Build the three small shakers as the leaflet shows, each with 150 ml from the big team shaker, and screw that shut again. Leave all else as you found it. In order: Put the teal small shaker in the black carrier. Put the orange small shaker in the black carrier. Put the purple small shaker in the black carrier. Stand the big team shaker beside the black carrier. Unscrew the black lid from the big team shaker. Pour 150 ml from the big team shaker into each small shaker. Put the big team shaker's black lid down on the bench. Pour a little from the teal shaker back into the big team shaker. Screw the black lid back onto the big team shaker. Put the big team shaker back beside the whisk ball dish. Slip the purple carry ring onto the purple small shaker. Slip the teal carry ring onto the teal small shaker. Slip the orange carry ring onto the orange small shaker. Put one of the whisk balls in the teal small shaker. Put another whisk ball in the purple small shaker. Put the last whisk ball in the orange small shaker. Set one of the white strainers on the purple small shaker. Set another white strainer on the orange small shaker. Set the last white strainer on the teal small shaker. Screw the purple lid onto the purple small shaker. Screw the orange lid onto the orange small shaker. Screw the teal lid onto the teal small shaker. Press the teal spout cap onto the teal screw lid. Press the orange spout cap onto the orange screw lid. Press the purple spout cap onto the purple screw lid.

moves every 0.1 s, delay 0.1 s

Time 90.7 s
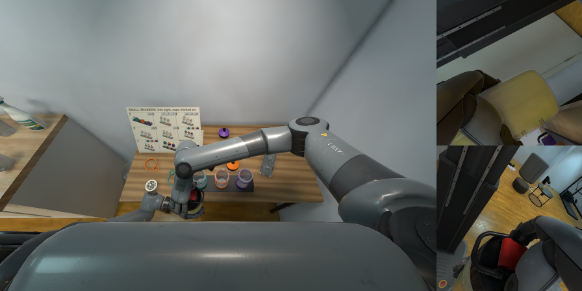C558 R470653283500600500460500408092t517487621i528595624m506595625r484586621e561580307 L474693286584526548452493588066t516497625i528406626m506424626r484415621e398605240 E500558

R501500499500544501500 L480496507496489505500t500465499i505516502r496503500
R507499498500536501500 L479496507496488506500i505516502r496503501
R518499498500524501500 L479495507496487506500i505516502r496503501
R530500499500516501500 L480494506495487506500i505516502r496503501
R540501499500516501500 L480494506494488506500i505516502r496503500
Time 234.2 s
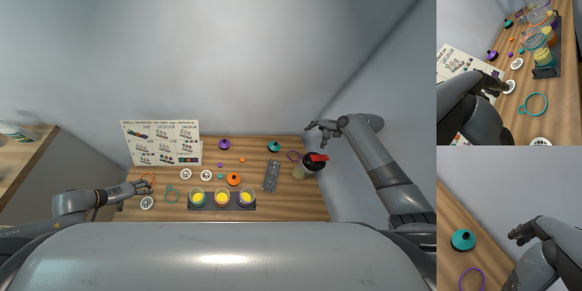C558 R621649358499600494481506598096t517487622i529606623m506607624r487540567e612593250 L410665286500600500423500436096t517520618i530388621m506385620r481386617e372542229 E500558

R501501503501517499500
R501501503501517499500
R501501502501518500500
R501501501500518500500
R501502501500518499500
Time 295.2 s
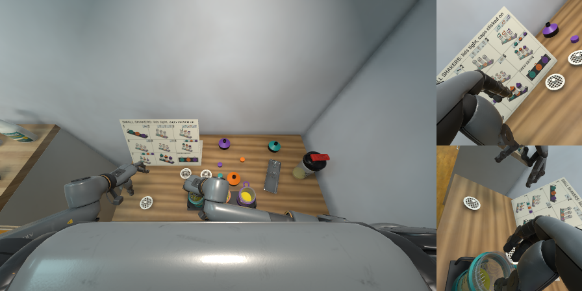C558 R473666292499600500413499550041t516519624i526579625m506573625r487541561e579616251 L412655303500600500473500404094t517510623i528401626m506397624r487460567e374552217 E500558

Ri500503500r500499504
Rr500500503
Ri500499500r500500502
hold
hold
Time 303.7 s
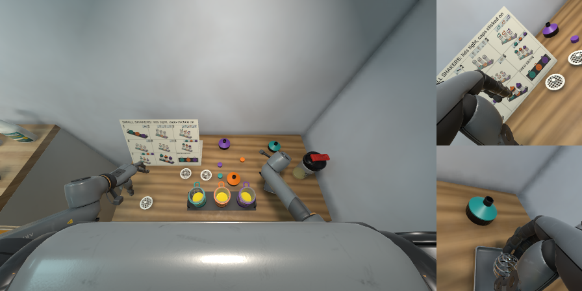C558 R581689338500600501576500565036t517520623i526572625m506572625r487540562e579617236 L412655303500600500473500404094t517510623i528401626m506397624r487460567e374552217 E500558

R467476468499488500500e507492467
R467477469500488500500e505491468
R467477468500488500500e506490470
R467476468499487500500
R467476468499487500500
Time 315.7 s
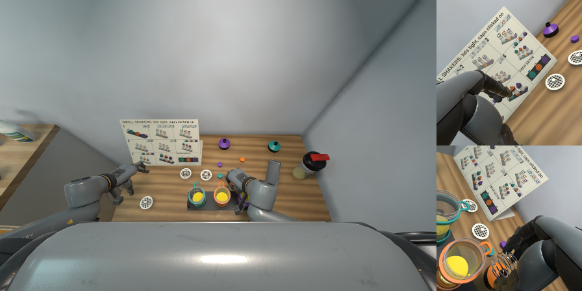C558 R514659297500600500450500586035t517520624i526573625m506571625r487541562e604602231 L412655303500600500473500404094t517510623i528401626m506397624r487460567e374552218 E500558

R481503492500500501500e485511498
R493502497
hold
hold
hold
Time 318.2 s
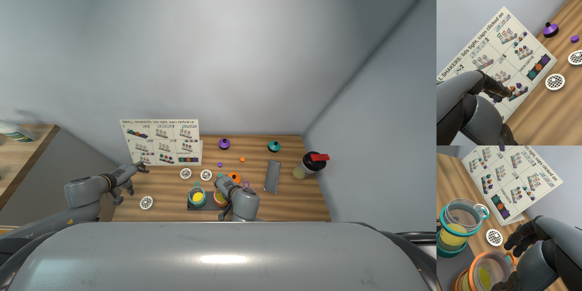C558 R504666293499600500450499587054t517512624i527582625m506582625r487540565e596609229 L412655303500600500473500404094t517510623i528401626m506397624r487460567e374552217 E500558

Rr500500501
hold
hold
hold
hold
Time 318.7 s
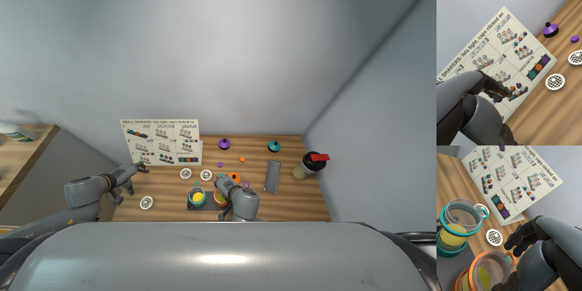C558 R504666293499600500450499587055t517511624i527582625m506583625r487540567e596609229 L412655303500600500473500404094t517510623i528401626m506397624r487460567e374552217 E500558

hold
hold
R500497500
R500491500
R500491500
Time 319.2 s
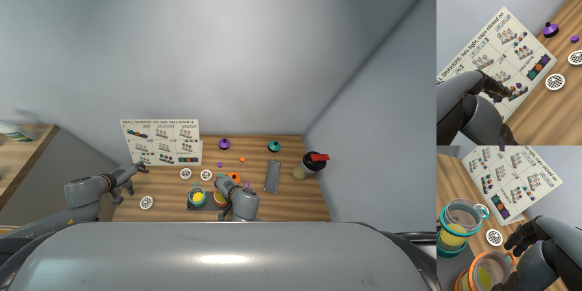C558 R504666293499600500450499587055t517511624i527582625m506583625r487540567e596608229 L412655303500600500473500404094t517510623i528401626m506397624r487460567e374552217 E500558

R500495500
hold
hold
hold
R493502512500496500500t500505500i499495500m500494500
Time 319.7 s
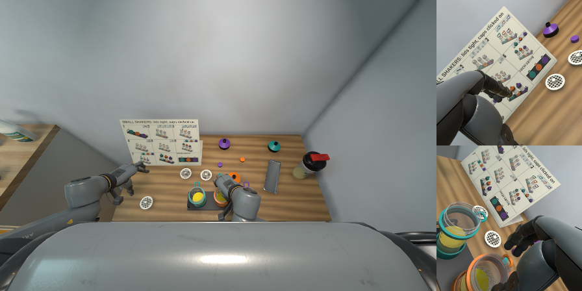C558 R504663293499600500450499587055t517511624i527582625m506583625r487540567e596608229 L412655303500600500473500404094t517510623i528401626m506397624r487460567e374552217 E500558

R485503524500490500500t500511500i499489500m500488500
R479506535500486500500t500511500i499488500m500487500
R476510540500484500500t500511500i499489500m500494500e489503553
R477518539500485500500t500503500m500495500e486501551
R479527534500486500500t500504500
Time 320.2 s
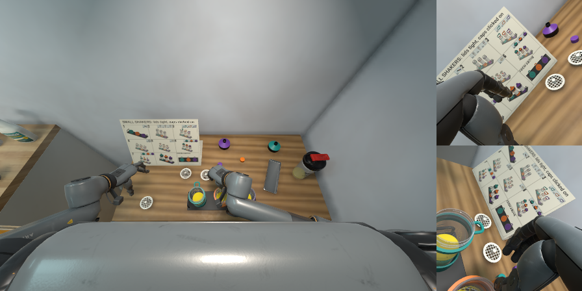C558 R496666306499600500434500575031t517522624i526570625m506570625r487540567e592611247 L412655303500600500473500404094t517510623i528401626m506397624r487460567e374552217 E500558

R481534530500487500500t500502499i500498499m500497499
R482537528501488501500t500505499i500498499m500497499r500500498
R483539526500489501500t500502500i500501500m500499500r500500501
R485538525500490501500r500500501
R489532519500492501500t500499500m500501500r500500501
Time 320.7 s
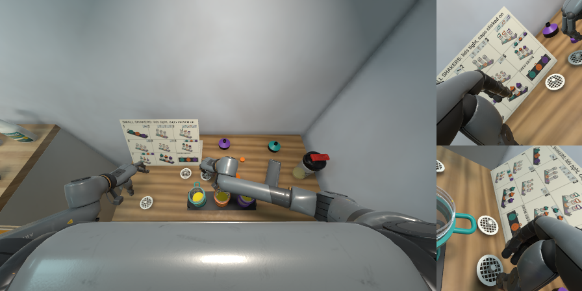C558 R485684323500600500418500558022t517528623i525566624m506566624r487540566e580611268 L412655303500600500473500404094t517510623i528401626m506397624r487460567e374552218 E500558

R493524512500495500500
R497514505501497500500
hold
hold
hold
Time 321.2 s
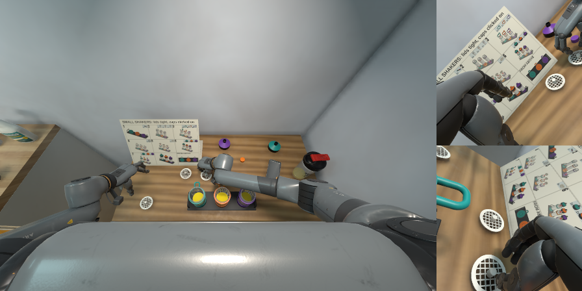C558 R481695329500600500413499550024t517527623i525567625m506567624r487540567e572610275 L412655303500600500473500404094t517510623i528401626m506397624r487460567e374552217 E500558

R498510501
R495519503
R496517502
R499510500
R500507499
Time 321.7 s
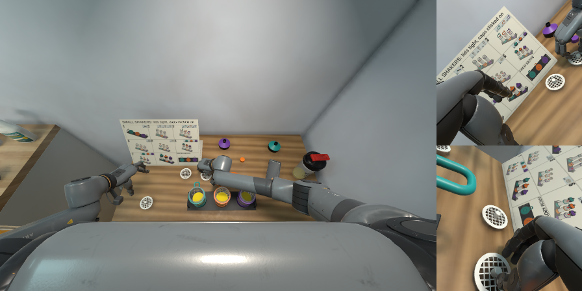C558 R480701330499600500413499550024t517527623i525567625m506567624r487540567e567611275 L412655303500600500473500404094t517510623i528401626m506397624r487460567e374552217 E500558

R500506499
R501506500
R500506500
hold
hold
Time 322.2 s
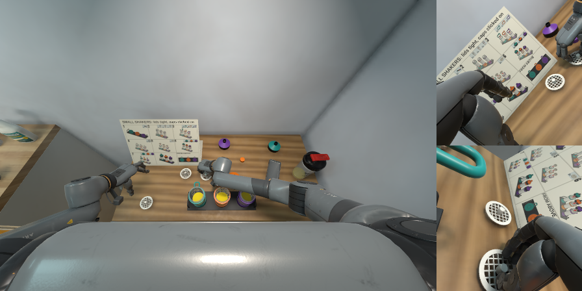C558 R480704330499600501413499550024t517527623i525566624m506567624r487540567e564612275 L412655303500600500473500404094t517510623i528401626m506397624r487460567e374552217 E500558

hold
hold
R501501499
hold
hold
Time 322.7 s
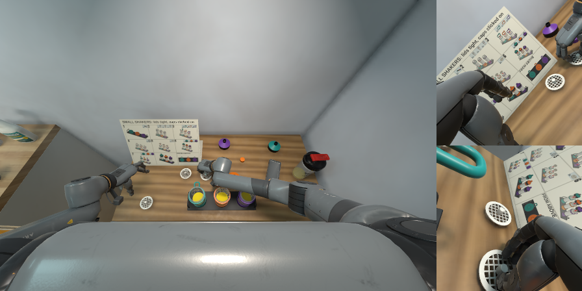C558 R480704330499600501413499550024t517526623i525566624m506567624r487540567e565612274 L412655303500600500473500404094t517510623i528401626m506397624r487460567e374552217 E500558

hold
Rt500505500i500496500m500495500
hold
R501501500t500499500i500496500m500495500
Rt500498500i500495500m500495500
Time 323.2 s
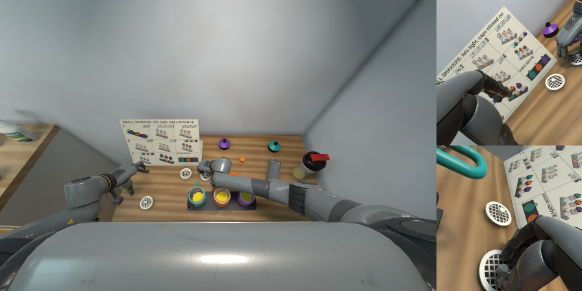C558 R480704330499600501413499550018t517529624i525564625m506563625r487540567e565612274 L412655303500600500473500404094t517510623i528401626m506397624r487460567e374552217 E500558

Ri500496500m500495500
Ri500495500m500495500
Ri500495500m500495500
Ri500495500m500495500
Ri500495500m500495500
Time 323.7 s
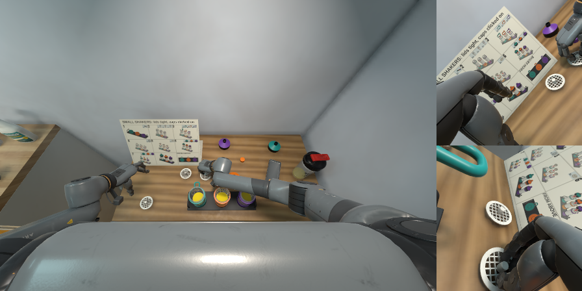C558 R480704330499600501413499550013t516527624i524557625m506556625r487540567e565612274 L412655303500600500473500404094t517510623i528401626m506397624r487460567e374552217 E500558

Rt500503500i500499500m500499500
Rt501508499i500498499m500498499r500500499
Rt501512498i500496498m500497498r500500497
Rt501511498i500494498m500496498
Ri499492497m500496498r500500497
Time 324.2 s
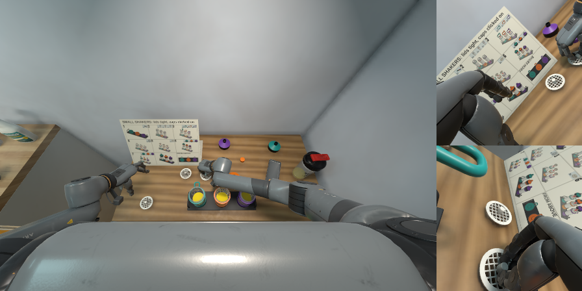C558 R480704330499600501413499550006t516531623i524555625m506551624r487540566e565612274 L412655303500600500473500404094t517510623i528401626m506397624r487460567e374552217 E500558

Rt502509498i499491497r500500497
Ri499490497m500498500r500500497
Rr500500497
R503493500
R509482500r500501497
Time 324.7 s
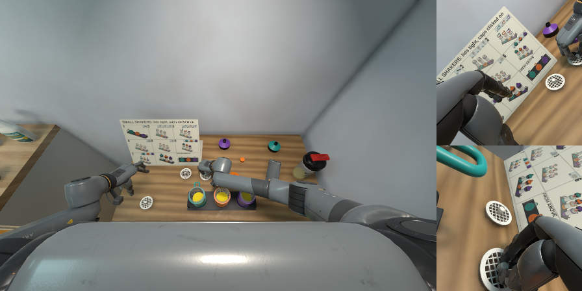C558 R480704330499600501413499550002t516532624i524555625m506547622r487540561e565612274 L412655303500600500473500404094t517510623i528401626m506397624r487460567e374552217 E500558

R519475500
R531472499
R538472497r500501498
R540473495e545480498
R539473492e544477495
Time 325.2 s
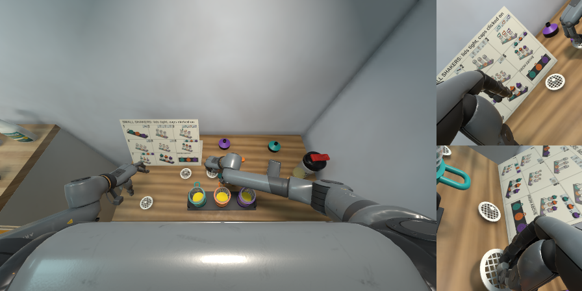C558 R493691329499600501414499550002t516532624i524555625m506546622r487541558e582607273 L412655303500600500473500404094t517510623i528401626m506397624r487460567e374552217 E500558

R538473488e541476491
R536473485e539475487
R535472482e537474485
R533472478e535472482
R531473475e532471480
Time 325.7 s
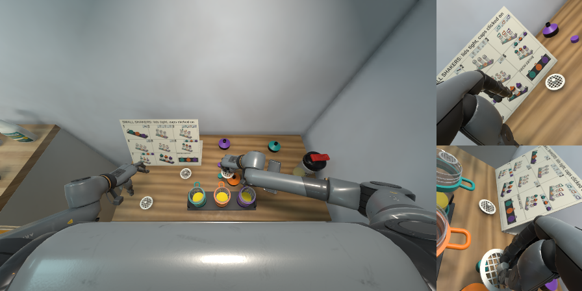C558 R513676322499600501414499550002t516532624i524555625m506546622r487542556e605594267 L412655303500600500473500404094t517510623i528401626m506397624r487460567e374552217 E500558

R529474472e529470477
R526475469e526470475
R524478465e523469473
R522483461
R519490463
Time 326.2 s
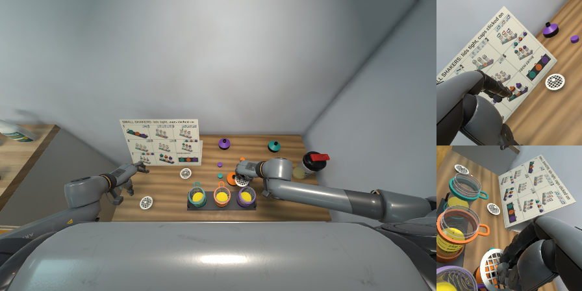C558 R528662306499600501414499550002t516532624i524555625m506546622r487542556e620578254 L412655303500600500473500404094t517510623i528401626m506397624r487460567e374552217 E500558

R513498469
R508502480
hold
hold
hold
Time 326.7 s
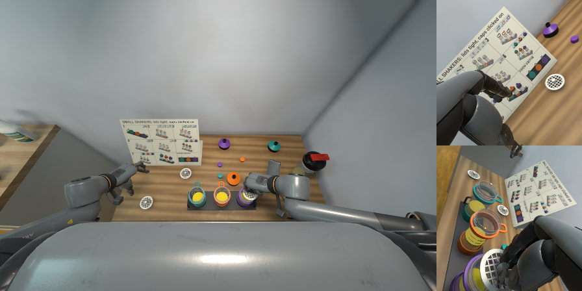C558 R534660293499600500414499550002t516532624i524555625m506546622r487542556e624570243 L412655303500600500473500404094t517510623i528401626m506397624r487460567e374552218 E500558

hold
R499504499501500501500t504509498r500501500
R498509499501500502500
R499510499501500502500
R500510500
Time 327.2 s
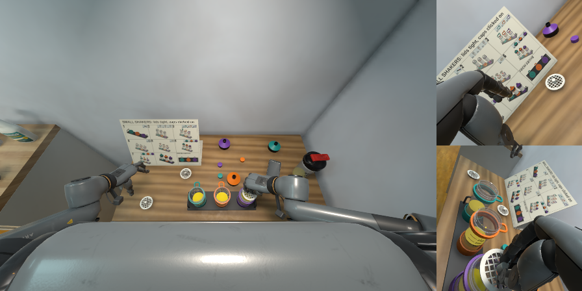C558 R534662293498600501414498550002t517532624i524555625m506546622r486543556e624572242 L412655303500600500473500404094t517510623i528401626m506397624r487460567e374552218 E500558

R500506501
hold
hold
hold
R500501499
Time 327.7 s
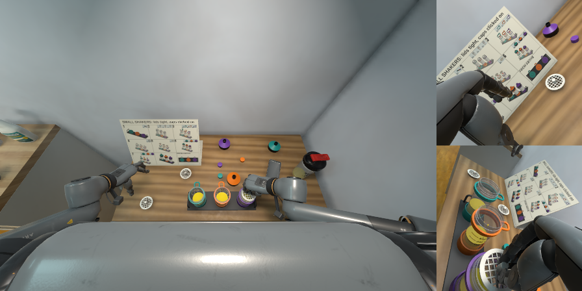C558 R534665293497600502414497550003t517531624i524555625m506546622r486543556e623574241 L412655303500600500473500404094t517510623i528401626m506397624r487460567e374552217 E500558

R499503500
R499505500
R500506500
R500506500
R500505500
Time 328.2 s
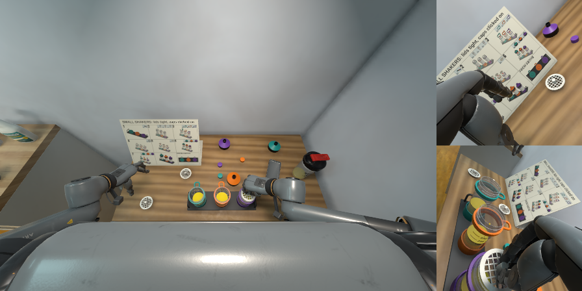C558 R534666293497600502414497550003t517531624i524555625m506546622r486543556e623575241 L412655303500600500473500404094t517510623i528401626m506397624r487460567e374552217 E500558

R500504500
R500503499
R500500500
hold
hold
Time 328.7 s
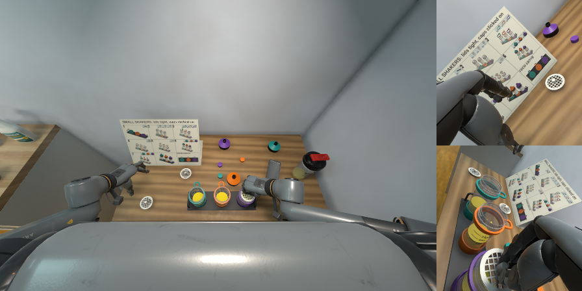C558 R533668293497600502414497550003t517531624i524555625m506546622r486543556e622576241 L412655303500600500473500404094t517510623i528401626m506397624r487460567e374552218 E500558

hold
Rt502510497
hold
R501500499t501507499i499493498
Rt501502500i500498499
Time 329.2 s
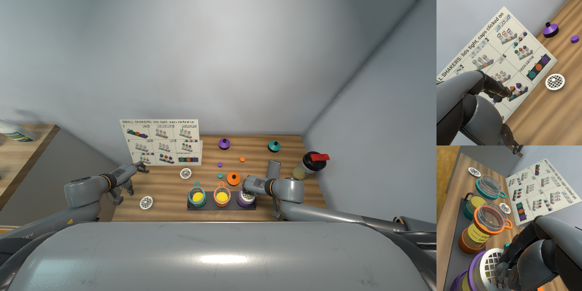C558 R533668293497600502414497550002t517532624i524555625m506546622r486543556e622576241 L412655303500600500473500404094t517510623i528401626m506397624r487460567e374552218 E500558

Rt500499500i500501500m500501500
Rt501499500i500501500m500502500
Rt501498500i500502500m500503500
Rt501497500i500502500m500503501
Rt500494500i501508499m500509501r500499502
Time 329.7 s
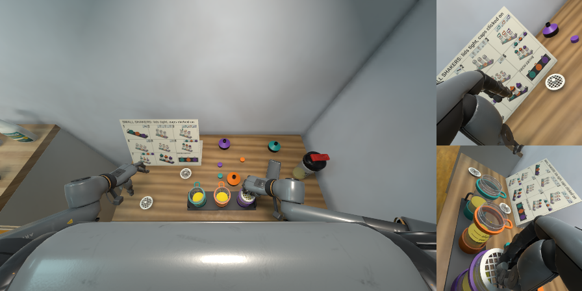C558 R534668293497600502414497550006t517530624i524557626m506548622r486543556e622576241 L412655303500600500473500404094t517510623i528401626m506397624r487460567e374552217 E500558

Rt500492499i501511499m500517501r500499505
Rt500496499m500516501r500499505
Rt500500499r500499505
Rt500503500i500501500m500504501r500499505
Rr500499504
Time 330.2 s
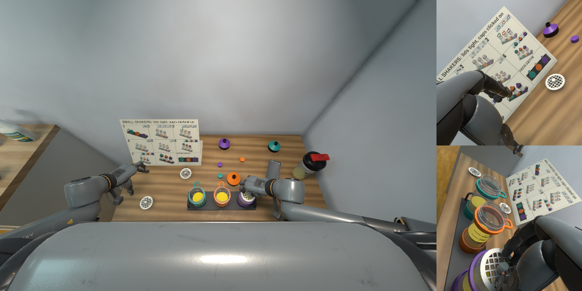C558 R534668293497600502414497550027t517523623i525568625m506566624r487541562e622576241 L412655303500600500473500404094t517510623i528401626m506397624r487460567e374552217 E500558

Rr500499503
hold
R500499500
R500496500
R500493500
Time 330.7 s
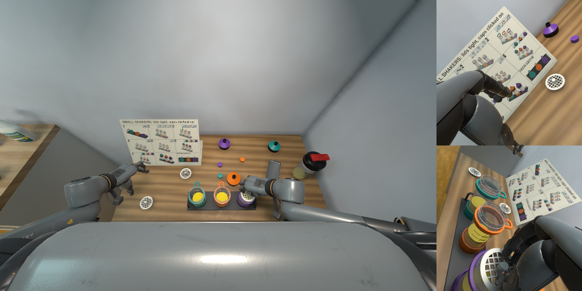C558 R534667293497600502414497550025t517526623i525568625m506567624r487540566e622576241 L412655303500600500473500404094t517510623i528401626m506397624r487460567e374552217 E500558

R500489500
R500488500
R500492500
hold
hold
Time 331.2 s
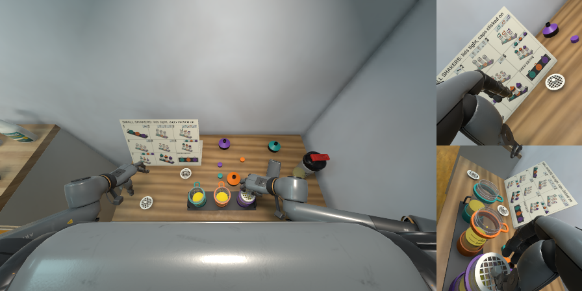C558 R534663293497600502414497550025t517526623i525568625m506567624r487540566e624573241 L412655303500600500473500404094t517510623i528401626m506397624r487460567e374552217 E500558

R502500500 L502501501t500498500i500496499m500501500
R514497498500501500500 L509506507500498500500t500492501i500502499m500507500
R527494497500502500500 L517513513500496500500t500488500i499508499m500512500
R539494495500503500500 L524519518500495500500t500487500i499509499m500513500
R547495494499504499500 L529523522500494500500t500489500i499509499m500513500
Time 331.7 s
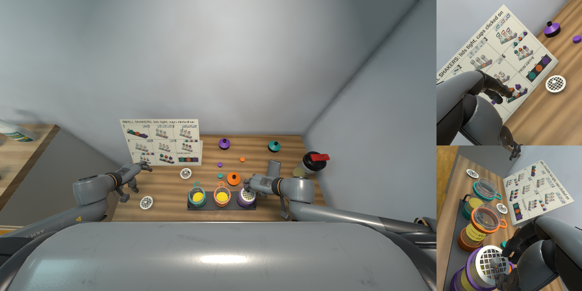C558 R540661292497600502414497552025t517526623i525568625m506567624r487540566e626567239 L416658306500600500476500403081t517502624i528405625m506403624r487460567e374558220 E500558

R551498493499505499500 L531525523500494500500t500488500i499511500m500512500
R551500494499505499500 L531527522500494500500t500487500i499512500m500512500
R551503493499504499500 L530528521501495500500t500488500i499512500m500512500
R551506493500504499500 L529529521501495500500t500490500i499512500m500512500
R550510493500505500500 L529530520500495500500t500491500i499511500m500510500
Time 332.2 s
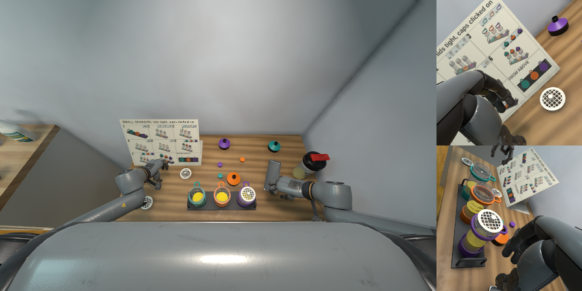C558 R566660289498600501419498558025t517526623i525568625m506567624r487540566e628548231 L432673318500600500487500401044t517483624i526422625m506423624r487460567e383587227 E500558

R548512494500505499500 L529530520500495500500t500493500i500505500m500505500
R540511496500504499500 L528531520501495500500t500497500i500504500m500503500
R528509497 L525531519501495500500t500501500i500501500m500501500e533529517
R514505498 L519527514500496500500t500497499i500504499m500503499r500500499
R504502500499501499500 L511520509500497500500t500498500i500501500m500501500r500499500
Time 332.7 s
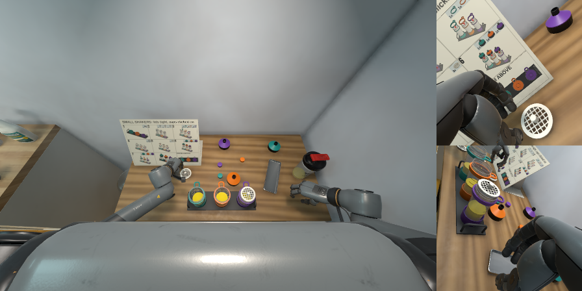C558 R588665286499600501423499564025t517526623i525568625m506567624r487540566e626546225 L447690329500600500496500400026t517475624i525433625m506433624r487460567e400607236 E500558

R500500500 L505511503t500497500i500502500m500501500r500500499
Lt500493499i500503500m500502500r500500498
Lt500501500i500499500m500499500r500500501
Lt500502500r500500501
L500500501
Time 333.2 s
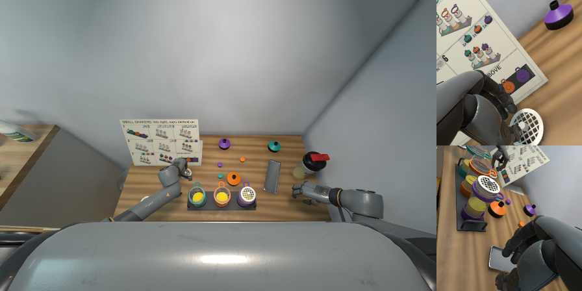C558 R590666286500600500424500565025t517526623i525568625m506567624r487540566e627546225 L451695332500600500499500400018t517470623i525436624m506435624r487460565e406611238 E500558

hold
L501505500
L502515499
L503517499
L502512500
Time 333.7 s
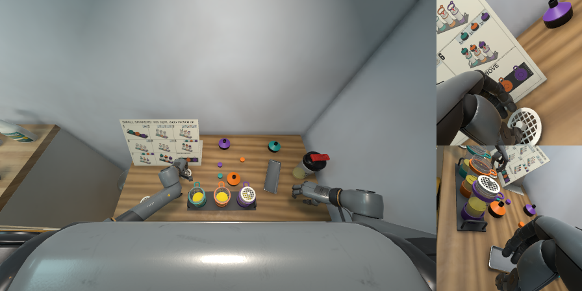C558 R590666286500600500424500565025t517526623i525568625m506567624r487540566e627546225 L451698332500600500499500400023t517473623i525433625m506433624r487460566e408612238 E500558

L500508500
L500507500
L500505500
L500502500
hold
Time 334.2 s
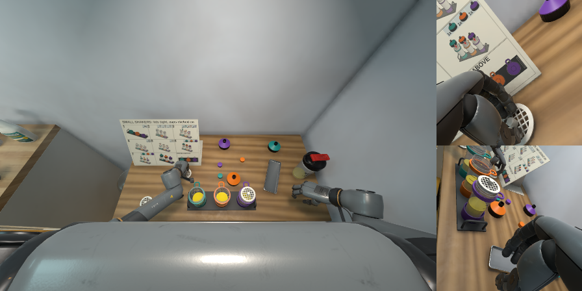C558 R590666286500600500424500565025t517526623i525568625m506567624r487540566e627546225 L452703332500600500499500400023t517473623i525433625m506433624r487460566e411613239 E500558

hold
Lt500496500i500505500m500504500
hold
Lt500496500i500505500m500504500
Lt500496500i500505500m500504500
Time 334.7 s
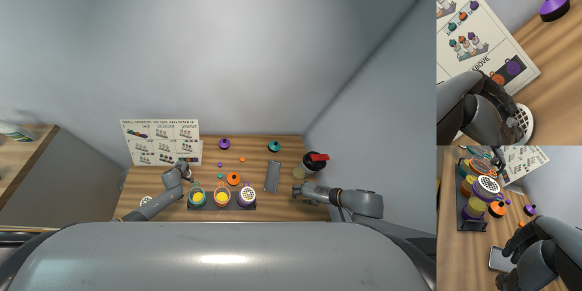C558 R590666286500600500424500565025t517526623i525568625m506567624r487540566e627546225 L452703332500600500499500400018t517470623i525437625m506436624r487460566e411613239 E500558

Li500505500m500504500
Lt500497500i499505500m500504500
Lt500496500i499505500m500504500
Li499506500m500505500
Lt500499500i500501500m500501500
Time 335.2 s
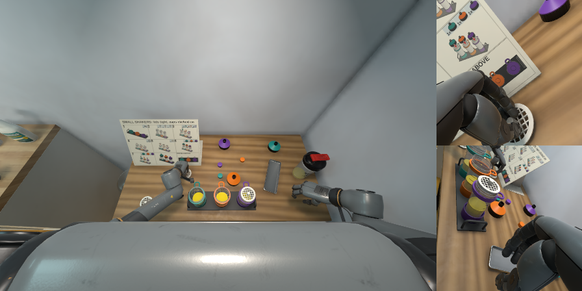C558 R590666286500600500424500565025t517526623i525568625m506567624r487540566e627546225 L452703332500600500499500400007t517466623i524444625m506441625r487460566e411613239 E500558

Lt500496499i500502499m500501499r500500499
Lt501491497i500503498m500502498r500500497
Lt501490497i500504498m500504498
Lt501493497r500500497
Lt500494499r500500497
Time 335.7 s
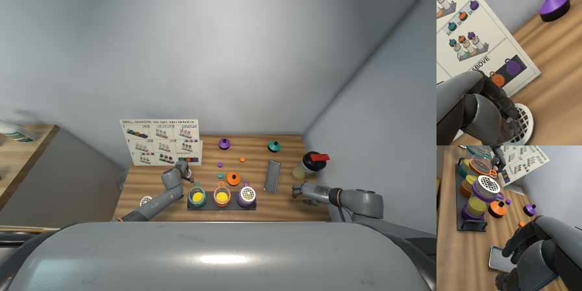C558 R590666286500600500424500565025t517526623i525568625m506567624r487540566e627546225 L452703332500600500499500400004t517464623i524445624m506442624r487460564e411613239 E500558

Lr500500497
Lr500500497
Lt501493498r500500497
L501493499
L504481497500501500500
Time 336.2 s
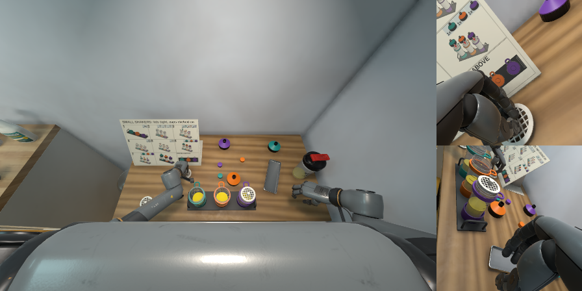C558 R590666286500600500424500565025t517526623i525568625m506567624r487540566e627546225 L452703332500600500499500400004t517464624i524446624m506442624r487460560e411613239 E500558

L509470493500503500500r500499499e484491495
L516464488500505500500e482490494
L521461484500506500500e485490493
L523462483500506500500t500492497i500504499m500505498r500499499e488491493
L524462484500507500500t501491497
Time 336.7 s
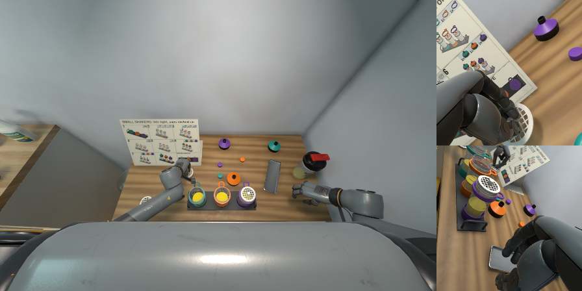C558 R590666286500600500424500565025t517526623i525568625m506567624r487540566e627546225 L458687327500600500493500400004t517464623i524446624m506442624r487459558e403609235 E500558

L524462483499507500500i500505499m500506498r500499499
R500500500 L525465481499507500500
L528469480500508500500
L532475477500510500500
L535482475500510500500e504503502
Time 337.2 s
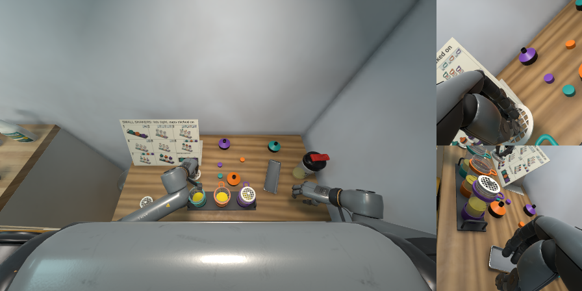C558 R590666286500600500424500565025t517526623i525568625m506567624r487540566e627546225 L472668316500600500479500402003t517464623i524446625m506442625r486457557e400606233 E500558

L537487473500510500500
L538490473499511500500
L538492472499511500500
L538493472500511500500
L534496475500510499500
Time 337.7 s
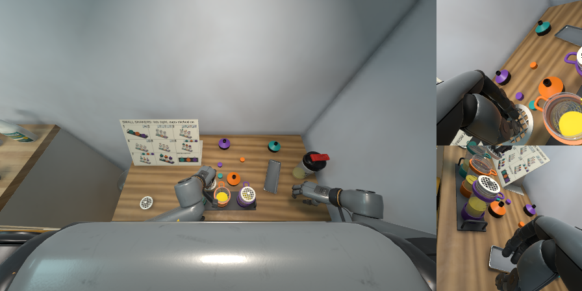C558 R590666286500600500424500565025t517526623i525568625m506567624r487540566e627546225 L492660302500600500460500408003t517464623i524446625m506443625r486457557e405610233 E500558

L526501481499508499500t500493498i500503499m500505498
L516503489499505500500t500494498m500504498
L506502496
hold
L499500500i500502499
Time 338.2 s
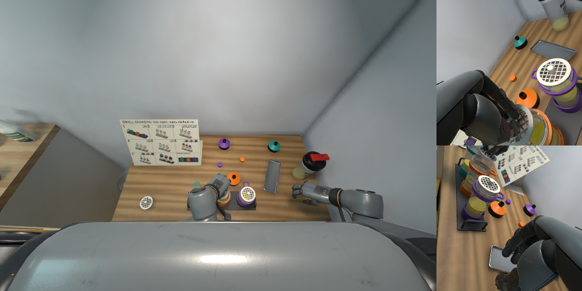C558 R590666286500600500424500565025t517526623i525568625m506567624r487540566e627546225 L504660293499600500449500414004t517464623i524446625m506443625r486457557e410613233 E500558

hold
L501501499501500500500
L504504497503500500500
L504506497e501501499
L502508498501500500500e500500501
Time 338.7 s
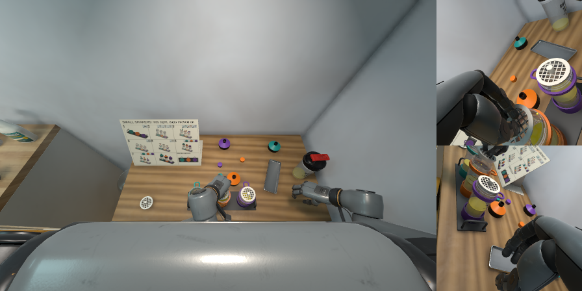C558 R590666286500600500424500565025t517526623i525568625m506567624r487540566e627546225 L505661292500600502449502414004t517464623i524446625m506442625r486457557e411613232 E500558

L501507499
Lt500493498i500503499
hold
Lm500505498
Lt500492498
